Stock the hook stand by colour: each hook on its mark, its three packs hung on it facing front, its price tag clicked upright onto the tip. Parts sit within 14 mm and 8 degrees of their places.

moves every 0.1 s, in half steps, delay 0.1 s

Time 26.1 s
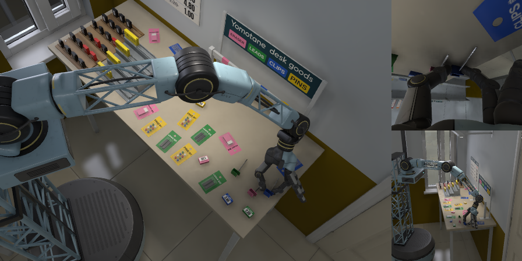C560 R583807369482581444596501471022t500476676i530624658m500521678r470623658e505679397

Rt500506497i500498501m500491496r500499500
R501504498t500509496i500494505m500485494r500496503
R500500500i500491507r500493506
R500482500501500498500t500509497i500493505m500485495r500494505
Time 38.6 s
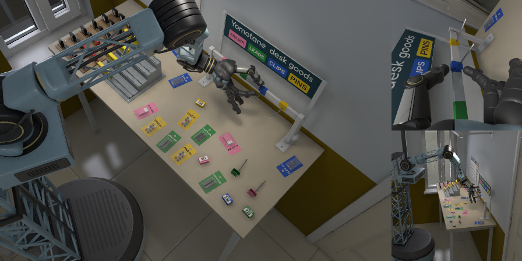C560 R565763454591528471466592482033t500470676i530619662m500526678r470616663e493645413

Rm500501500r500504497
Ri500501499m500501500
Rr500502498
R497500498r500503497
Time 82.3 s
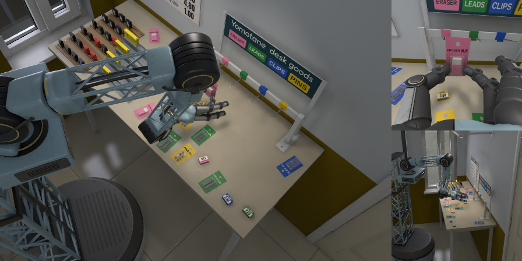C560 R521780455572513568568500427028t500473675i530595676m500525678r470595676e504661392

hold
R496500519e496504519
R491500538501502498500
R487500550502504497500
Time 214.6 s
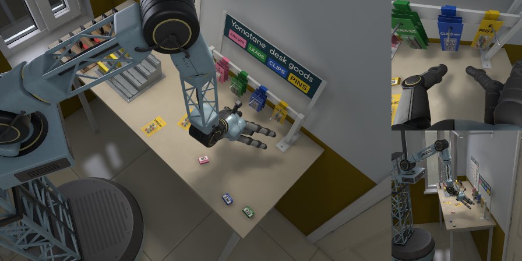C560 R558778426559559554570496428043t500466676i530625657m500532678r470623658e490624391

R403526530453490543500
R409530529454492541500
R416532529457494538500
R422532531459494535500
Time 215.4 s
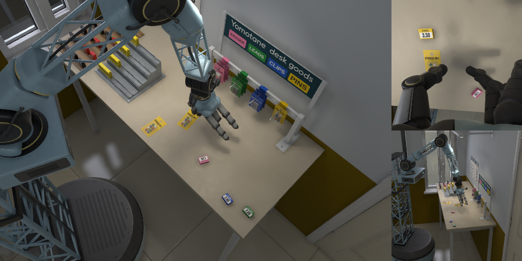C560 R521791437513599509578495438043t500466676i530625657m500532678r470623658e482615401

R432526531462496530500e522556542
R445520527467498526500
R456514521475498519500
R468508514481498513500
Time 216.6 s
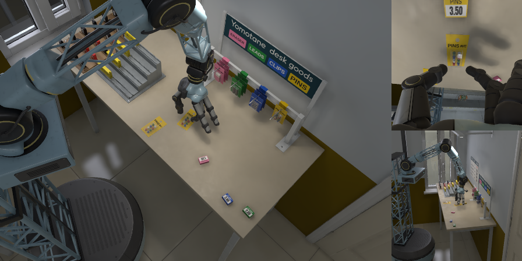C560 R502797445486596475581497441043t500466676i530625657m500532678r470623658e486629413

R502536501
R503536500t500501500m500499500
R501530498t500503499i500499501m500495499r500501499
R498522499t500501500i500500499m500499500
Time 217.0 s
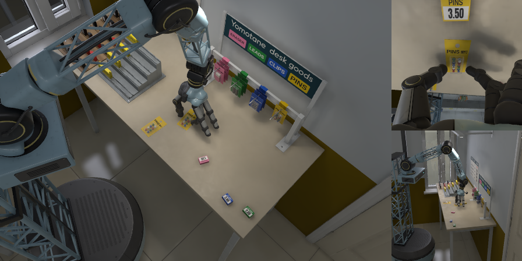C560 R502805445485596474581497441042t500466676i530625657m500532678r470623658e488634416

R499510502t500501500i500500499r500502498e507510497
R500506500i500501499e505506496
Rt500499501
hold
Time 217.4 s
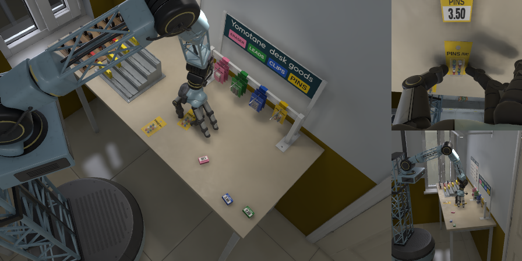C560 R502806445485596475581497441039t500468675i530625656m500530678r470623659e489637415

Rt500500501m500498500r500502498
R501502498t500503501m500495500
R501500498t500504501
Rm500495500
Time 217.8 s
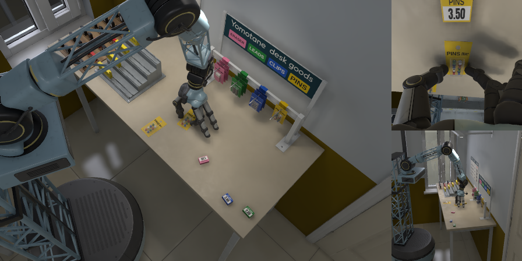C560 R502806445485596475581497441036t500469676i530625656m500528678r470622659e489637415

R500500500t500505500m500495500
Rt500506500m500495500
Rt500503499i500499501m500497499
R500498497t500505498i500496504m500492497r500501499
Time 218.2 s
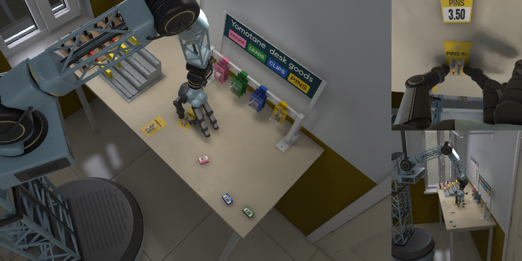C560 R502806445485596475581497441030t500472677i530625656m500525679r470622660e489636415

R501480496t500508497i500493506m500488495r500496503
R503458492504500498500i500493506m500487495r500492506
R510450482515500493500t500505498i500492506m500492497r500492506
R516456470525498488500i500492506m500494498r500496503
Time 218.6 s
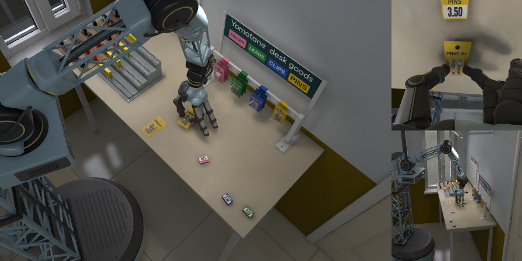C560 R502801444487596477581497441028t500473676i530619662m500524678r470613667e488632414

R524464458537498482500i500492506m500492498r500499500
R529466452544498479500t500506498i500492505m500491497r500501500
R531468448546498476500t500507498i500492505m500489497e486442412
R534472451545498473500t500508498i500492505m500488496r500502499e484454433
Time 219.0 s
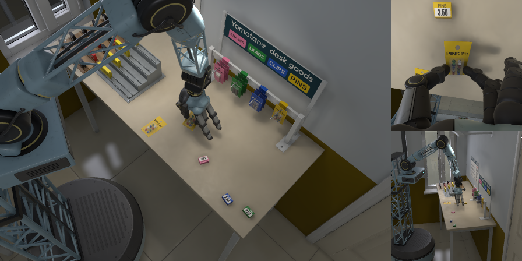C560 R507794437498600498582501442029t500473676i530611668m500524678r470607671e485619400

R534476458543502474500i500492505r500499500e481464467
R535476464538504473500i500493504m500488496r500497502e486478485
R544476468538504470500i500496502e496492488
R558476465537506465500i500498501r500496502e510508478
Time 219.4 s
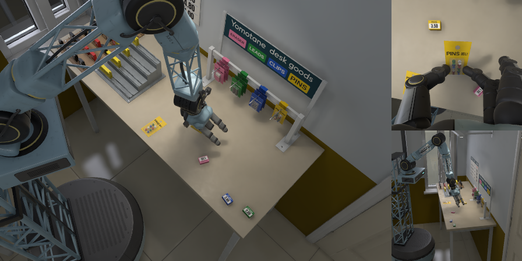C560 R514789429516595526582502443028t500473676i530601674m500524678r470607671e481611391

R572478467539508461500i500498501r500498501e528528466
R589482470544512458500e546554452
R609486469548512455500r500497501
R624492469548512455500
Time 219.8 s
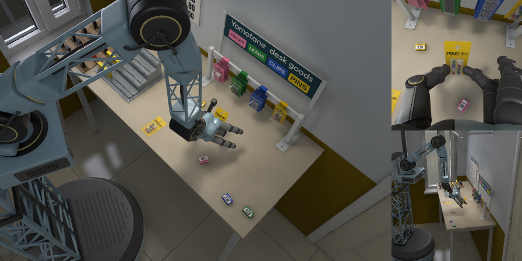C560 R532783423544574551578497438028t500473676i530598675m500524678r470604672e486615384

R628498467549512458500
R624504469547512460500i500499500r500495502e562626411
R608508471544510465500
R587508473537508472500i500499500r500495502
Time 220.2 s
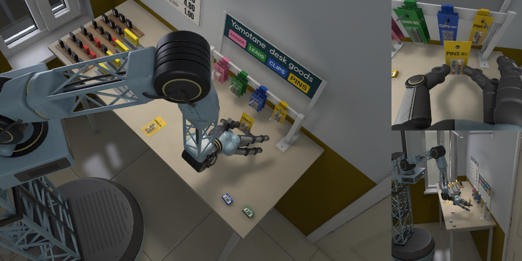C560 R558782417564540565572496431028t500473676i530597676m500524678r470599674e498636367

R565508477529508479500i500498501
R547506484523506484500
R530504492515506489500
R515502496
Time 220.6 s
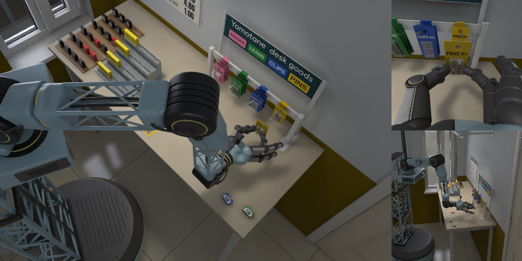C560 R571783413571519568569500428028t500473676i530596676m500524678r470595676e504654356

Rt500506498i500499500m500490497
Rt500504499m500493498
Rt500503499i500504498m500495498r500504498
Ri500508496r500507497
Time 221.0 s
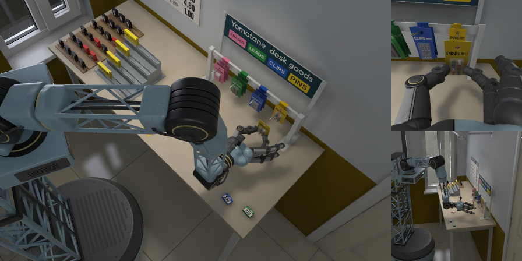C560 R572783412572517567568500427028t500473676i530594676m500524678r470595676e504657354

Ri500509496r500508496
Ri500507496m500494499r500507497
hold
R502494504
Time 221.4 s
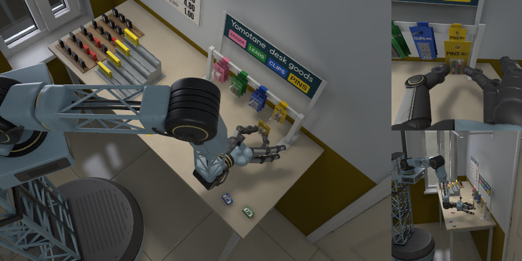C560 R572783412572517567568500427029t500472676i530603673m500525678r470603672e504657354

R510482510501502498500
R517476514i500502499r500501499
R517482517
R517492517502502501500
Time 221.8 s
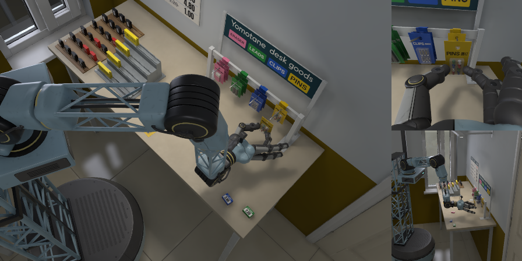C560 R573780414573516567567500426029t500472676i530605671m500525678r470605671e504655355

R519498518
R522500520500500500500
R526502525
R530502531
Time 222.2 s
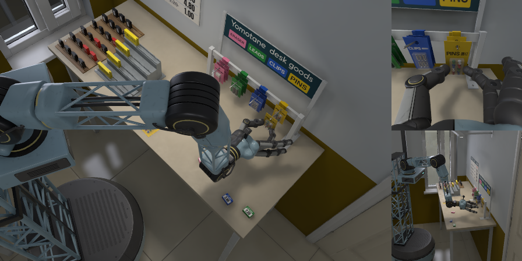C560 R578779419573516567567501426029t500472676i530606670m500525678r470606671e504655357

R532504532
R530504531
R523504523m500493498
R516502516i500499501m500494498r500499501
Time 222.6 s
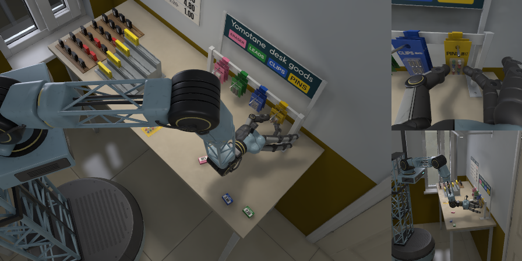C560 R584780425573516567567501426029t500472676i530606670m500525678r470606671e505658361

Rr500499500
R502500501i500499500
hold
hold
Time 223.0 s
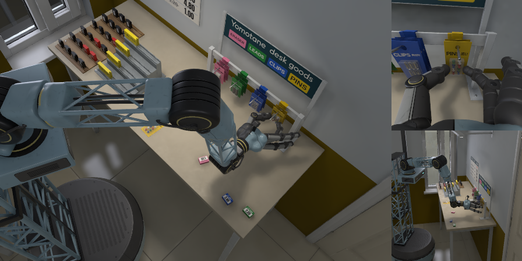C560 R586780426573516567567501426029t500472676i530605671m500524678r470605671e505659362

Rt500502500i500501500m500497499
Rt500501500m500499500
Rt500499500i500500501m500501500
hold
